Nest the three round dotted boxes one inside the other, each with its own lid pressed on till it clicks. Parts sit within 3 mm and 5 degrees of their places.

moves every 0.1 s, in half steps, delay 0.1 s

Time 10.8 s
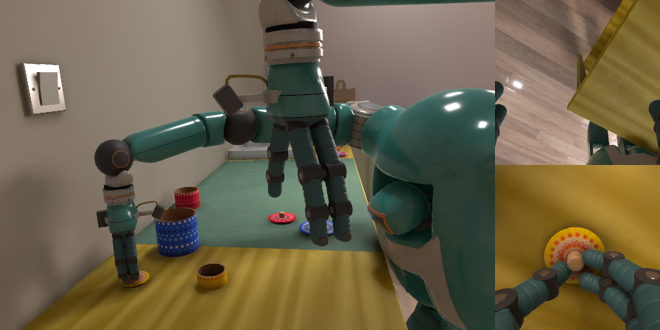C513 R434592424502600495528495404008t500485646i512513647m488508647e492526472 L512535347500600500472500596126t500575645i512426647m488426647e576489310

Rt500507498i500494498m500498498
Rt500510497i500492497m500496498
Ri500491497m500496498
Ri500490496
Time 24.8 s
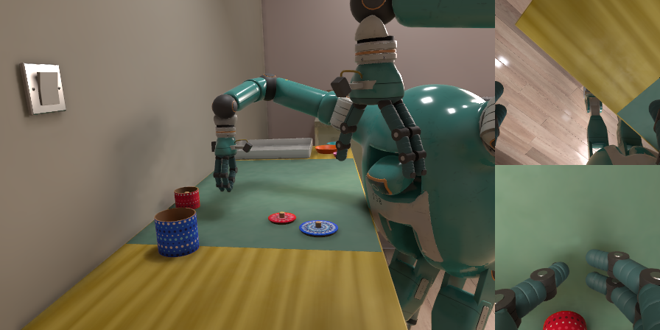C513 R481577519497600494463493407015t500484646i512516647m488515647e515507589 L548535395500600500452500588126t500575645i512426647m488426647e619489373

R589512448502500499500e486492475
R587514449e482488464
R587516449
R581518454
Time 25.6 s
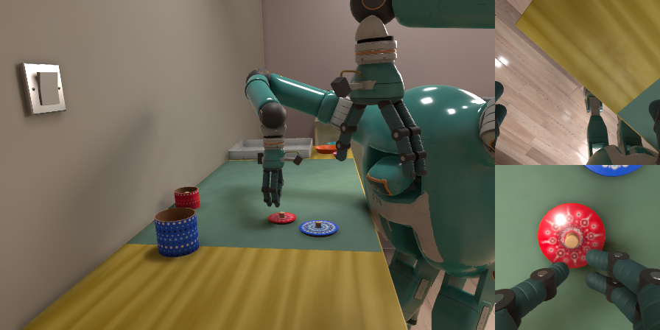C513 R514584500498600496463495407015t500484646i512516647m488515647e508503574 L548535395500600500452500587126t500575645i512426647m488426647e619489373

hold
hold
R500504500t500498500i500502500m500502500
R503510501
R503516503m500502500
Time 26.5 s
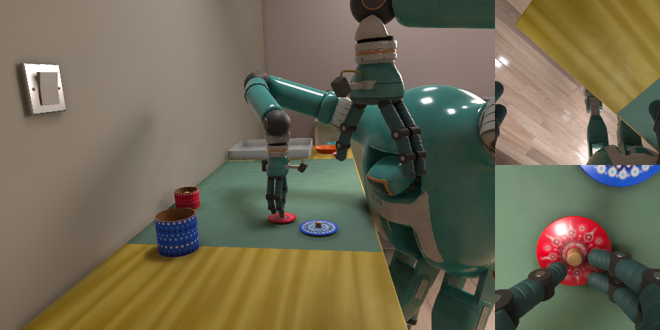C513 R516589500498600495463495407018t500482646i512518647m488517647e506505572 L548535395500600500452500587126t500575645i512426647m488426647e619489373

R500512500
hold
hold
hold
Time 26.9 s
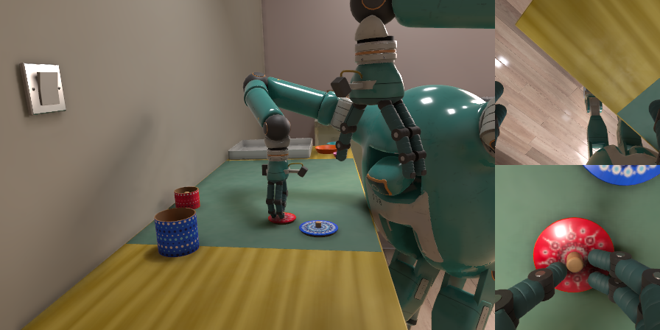C513 R516592500498600495463495407019t500482646i512518647m488517647e505506571 L548535395500600500452500587126t500575645i512426647m488426647e619489373

Rt500506500i500495500m500495500
R500502500
Rt500506500i500495500m500495500
Rt500506500i500494500m500495500
Rt500501500i500499500m500495500
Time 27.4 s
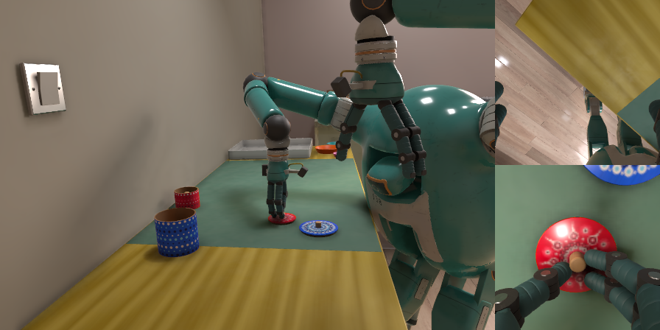C513 R516592500498600495463495407010t500487646i512514647m488513647e505506571 L548535395500600500452500587126t500575645i512426647m488426647e619489373

Rm500495500
Rm500494500
Rt500504498i500496498m500499499
Rt500507497i500493498m500498498
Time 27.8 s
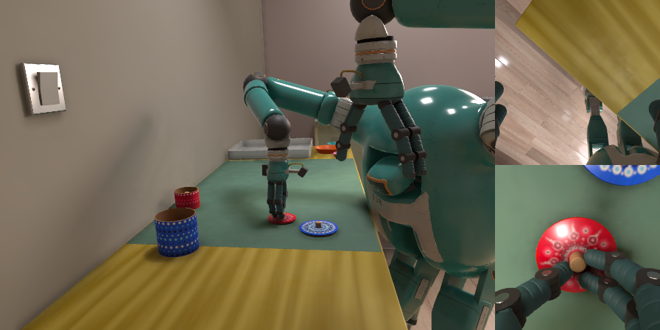C513 R516592500498600495463495407007t500487646i512514647m488507647e505506571 L548535395500600500452500587126t500575645i512426647m488426647e619489373

Rt500510496i500491497m500497497
Rt500510496i500491497m500496498
Ri500490497
R499502498
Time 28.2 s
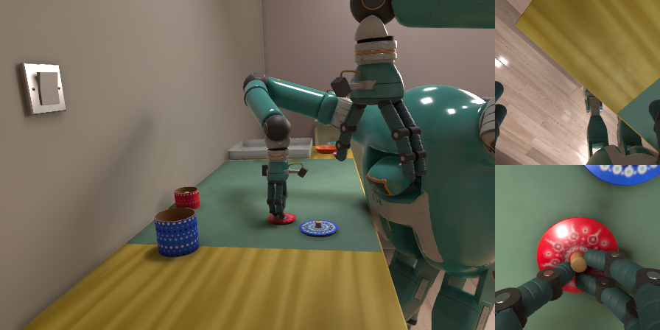C513 R516592500498600495463495407002t500489645i512514647m488504644e505506571 L548535395500600500452500587126t500575645i512426647m488426647e619489373

Rt500508497i500490496
R500502500
hold
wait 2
R490486506
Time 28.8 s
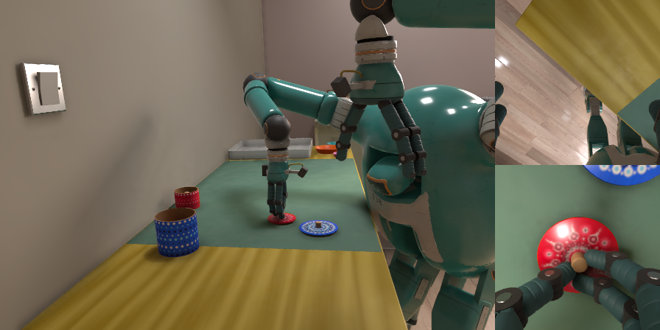C513 R516592500498600495463495407001t500490645i512514647m488502644e505506571 L548535395500600500452500587126t500575645i512426647m488426647e619489373

R475470514e516484526
R449462528498502501500
R427462543
R413466551500504500500
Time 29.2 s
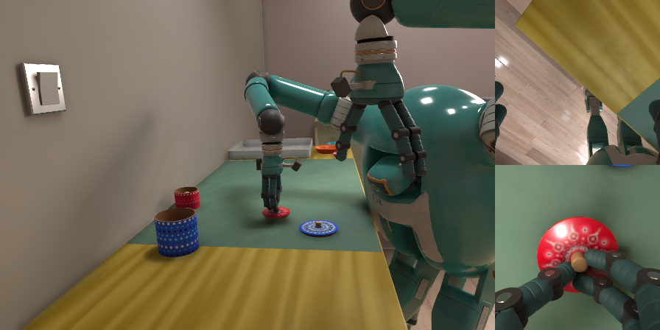C513 R510587503498600495463494407001t500490645i512514647m488502644e509504576 L548535395500600500452500587126t500575645i512426647m488426647e619489373

R409470553
R407474553501504502500
R408474555
R407476553500502500500
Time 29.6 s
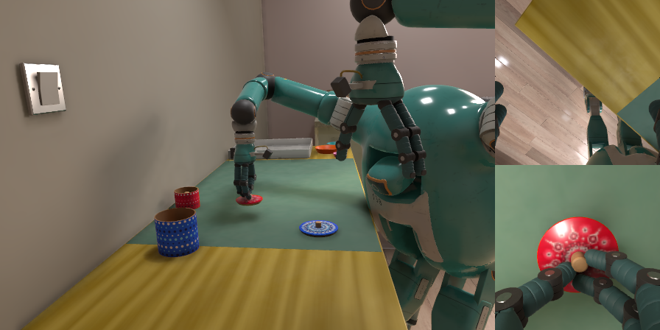C513 R491580514498600494461494408001t500490645i512514647m488502644e514506587 L548535395500600500452500587126t500575645i512426647m488426647e619489373

R407476553500502500500
R405478554501504502500e503496501
R405480554
R407482553499504503500
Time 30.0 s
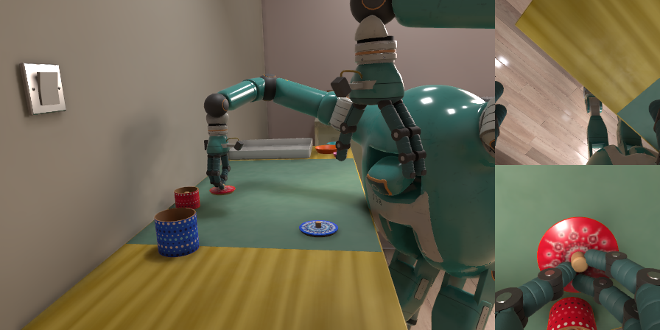C513 R471575526498600494458494409001t500490645i512514647m488502644e515507589 L548535395500600500452500587126t500575645i512426647m488426647e619489373

R407486553
R409488553
R416492548501502502500
R437502535501504502500
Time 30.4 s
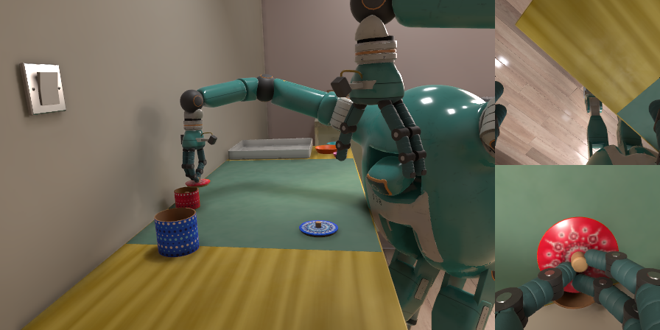C513 R451572538497600493457493410001t500490645i512514647m488502644e512508585 L548535395500600500452500587126t500575645i512426647m488426647e619489373

R457508523
R478506511
hold
hold
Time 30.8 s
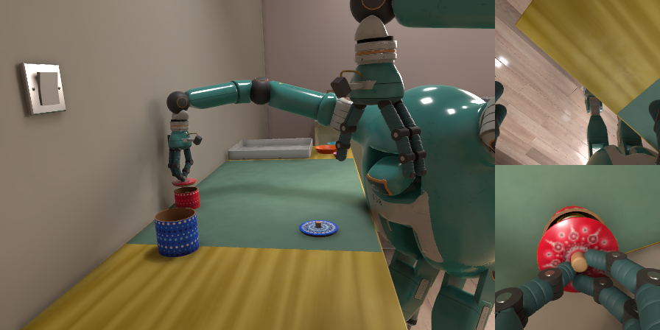C513 R441573543497600494455493411001t500490645i512514647m488502644e509510581 L548535395500600500452500587126t500575645i512426647m488426647e619489373

hold
R504506499
R507512497
R507516497e500496500
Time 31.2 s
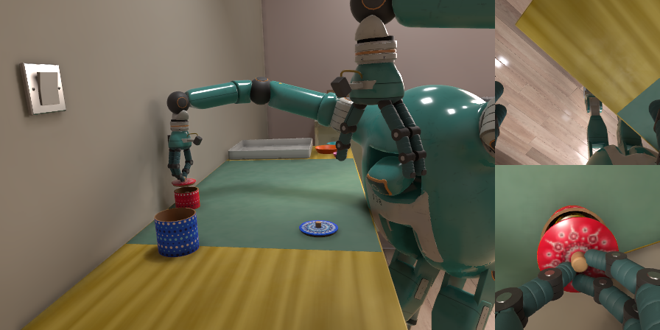C513 R441573543497600494456493411001t500490645i512514647m488502644e509510581 L548535395500600500452500587126t500575645i512426647m488426647e619489373

R504516499t500507497i500488496
R502514499
R503516501
R500512500
